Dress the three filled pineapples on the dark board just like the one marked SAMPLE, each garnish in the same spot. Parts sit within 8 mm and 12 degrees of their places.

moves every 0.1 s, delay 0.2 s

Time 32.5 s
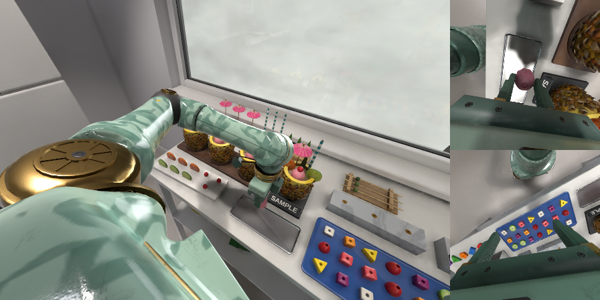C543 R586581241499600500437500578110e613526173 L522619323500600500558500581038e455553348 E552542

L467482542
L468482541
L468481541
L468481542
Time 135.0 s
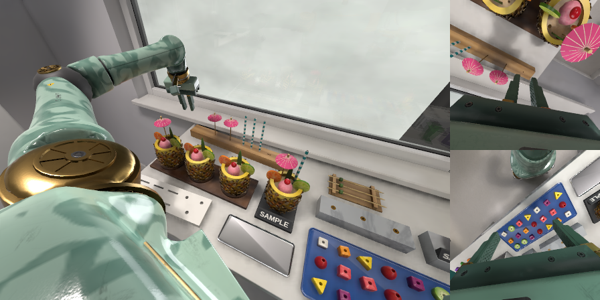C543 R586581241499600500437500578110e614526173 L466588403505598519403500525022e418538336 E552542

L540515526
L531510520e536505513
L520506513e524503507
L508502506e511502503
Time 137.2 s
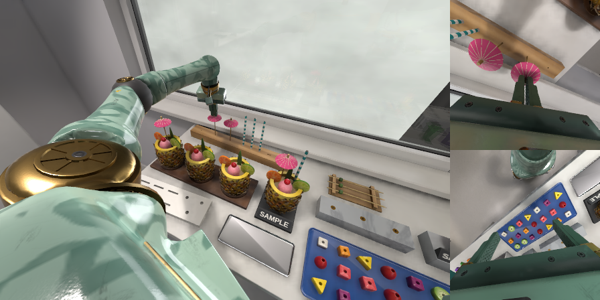C543 R586581241499600500437500578110e614526174 L485603416505598520403499525005e441547346 E552542

L500466499
L499456496
L494461480
L488471462
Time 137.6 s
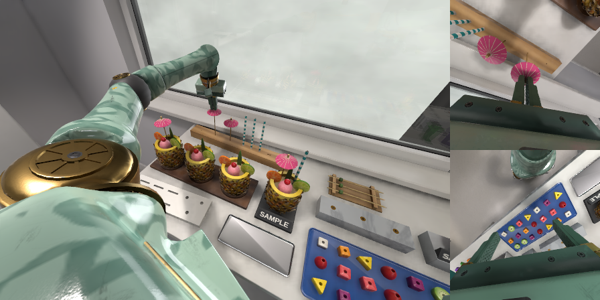C543 R586581241499600500437500578110e614526173 L485590415505598520403500525005e440543346 E552542

L484478453
L484481450
L485482450
L486482450
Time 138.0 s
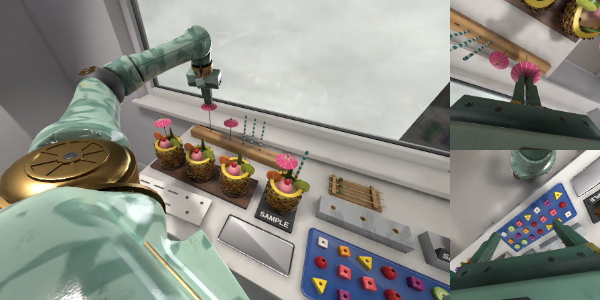C543 R586581241499600500437500578110e614526174 L480579397505598521403499525005e423539339 E552542

L485483451
L486486454
L489491464e481497484
L493497476e489500490
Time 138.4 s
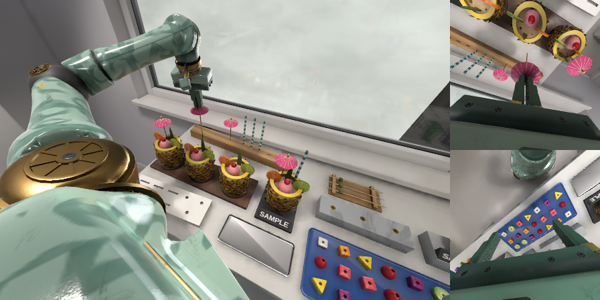C543 R586581241499600500437500578110e614526174 L474571377505598521403499525005e410535330 E552542

L497500488
hold
hold
hold
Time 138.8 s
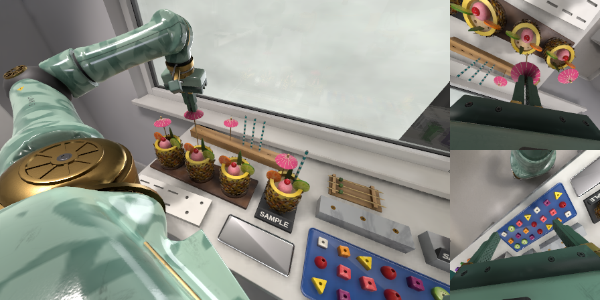C543 R586581241499600500437500578110e614526173 L472570370505598520403499525005e407535327 E552542

L499503497
L499508495
L499513494
L499516495
L499514497
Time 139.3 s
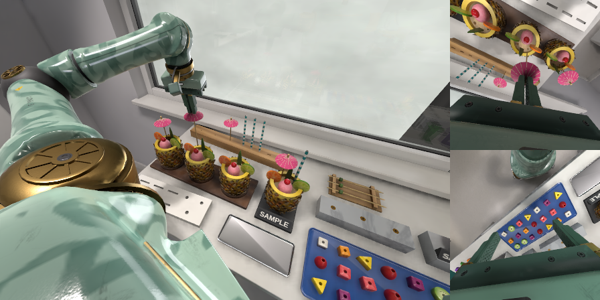C543 R586581241499600500437500578110e614526173 L472573369505598520403499525005e405535326 E552542

L500511499
L500506500
hold
hold
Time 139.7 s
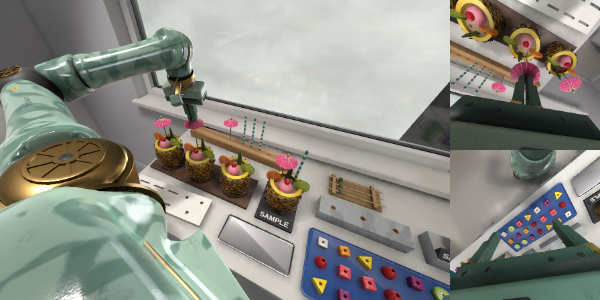C543 R586581241499600500437500578110e614526173 L471578368505598520403499525005e404535325 E552542

L500504500
L500509500
L500516500
L500519500
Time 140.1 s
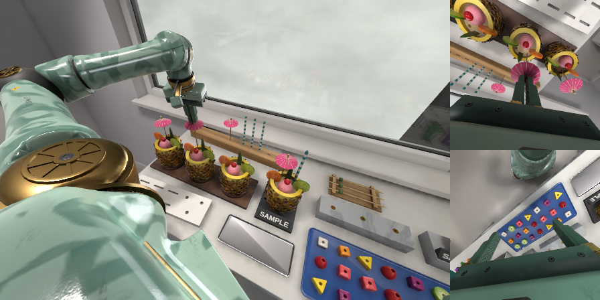C543 R586581241499600500437500578110e614526173 L471580368505598520403500525005e404535325 E552542

L500517499
L499512499500500500514
L499506500
hold
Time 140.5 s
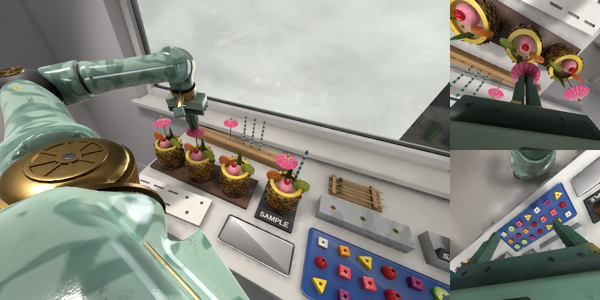C543 R586581241499600500437500578110e614526173 L471587368505598520403499525005e404535324 E552542

hold
L500499499
hold
hold
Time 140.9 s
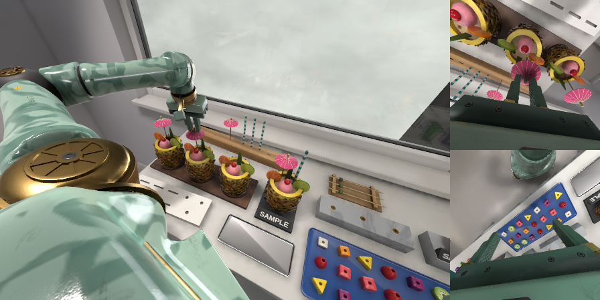C543 R586581241499600500437500578110e614526173 L471588368505598520403500525019e404535324 E552542

hold
L500492500
L501482500500500499503
L503472503
L507469508
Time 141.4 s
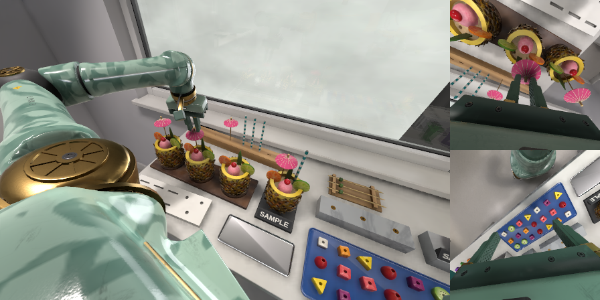C543 R586581241499600500437500578110e614526173 L471586368505598520403500525019e404534324 E552542

L518487521
L529510533
L533521538
L534522538
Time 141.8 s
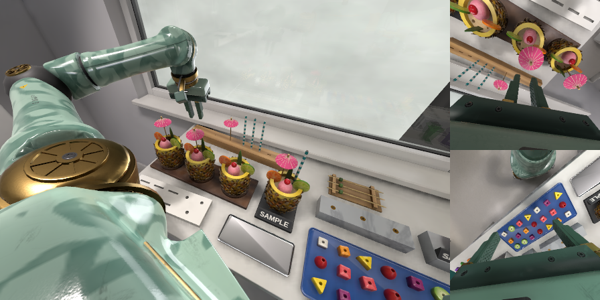C543 R586581241499600500437500578110e614526174 L477578375506598520403501525022e413536333 E552542

L534521537
L533521537e542510521
L532520537e543507518
L530518535
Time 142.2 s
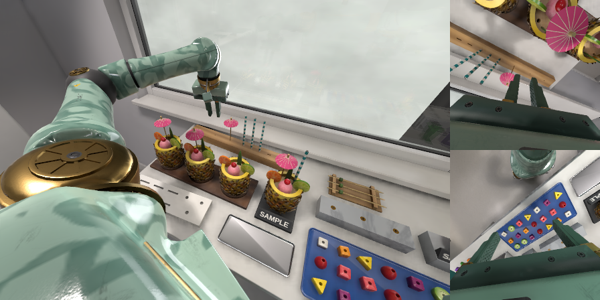C543 R586581241499600500437500578110e614526173 L491588391505598519403500525022e430541343 E552542

L523515526
L515510517
L507504508
hold
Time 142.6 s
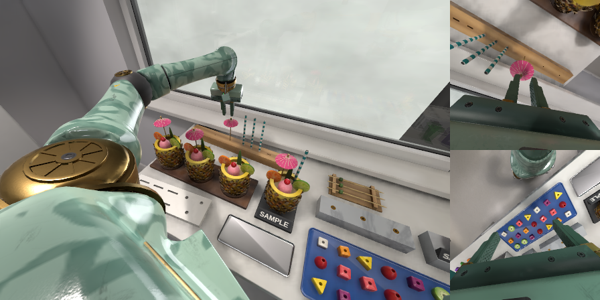C543 R586581241499600500437500578110e613526173 L502595404505598519403500525022e445544347 E552542

L499500500
hold
L500501500
L500506500
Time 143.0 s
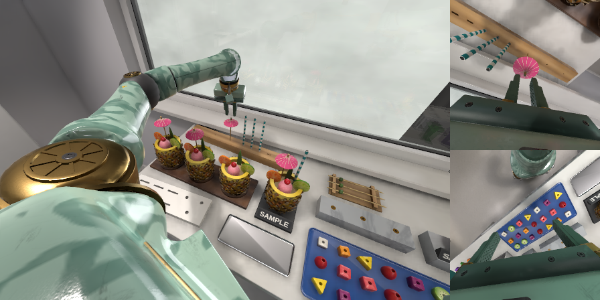C543 R586581241499600500437500578110e614526173 L504596405505598520403500525022e445544347 E552542

L500513501
L500516501
L500515500
L499508499
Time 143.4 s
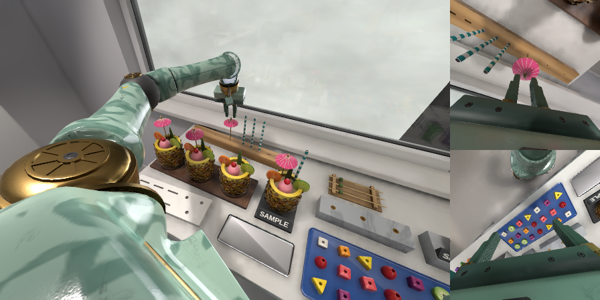C543 R586581241499600500437500578110e614526173 L504600405505598520403500525022e446546347 E552542

L499502499
hold
L500499500500500500478
hold
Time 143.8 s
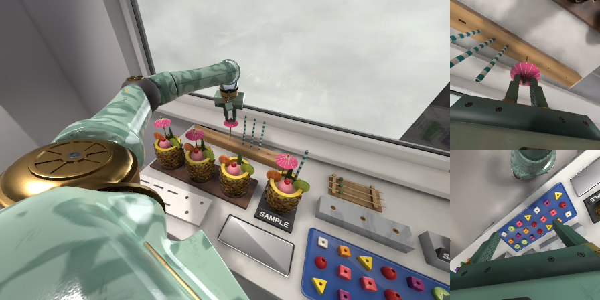C543 R586581241499600500437500578110e614526173 L504603405505598520403500525022e446546347 E552542

hold
hold
hold
L500501500
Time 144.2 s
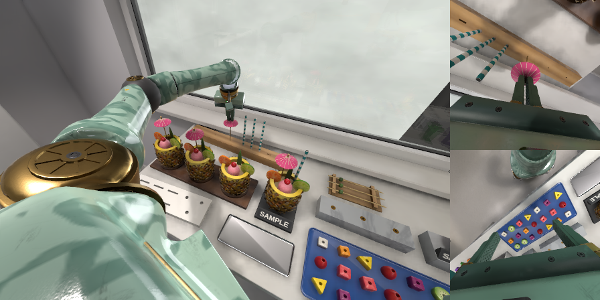C543 R586581241499600500437500578110e614526174 L504602405505598520403500525005e446546347 E552542

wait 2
L500494500
L500486499
L500471499
L500461496
L500462484
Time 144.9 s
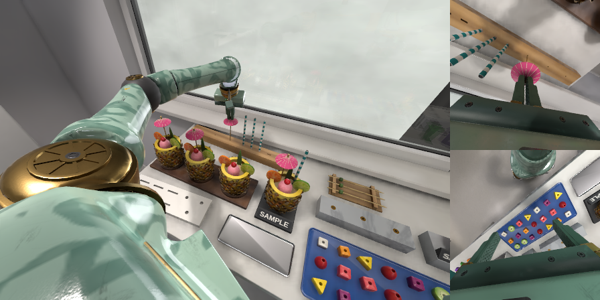C543 R586581241499600500437500578110e613526173 L504598405505598520403500525005e446544347 E552542

L500470471
L500477460
L500481454
L501484452
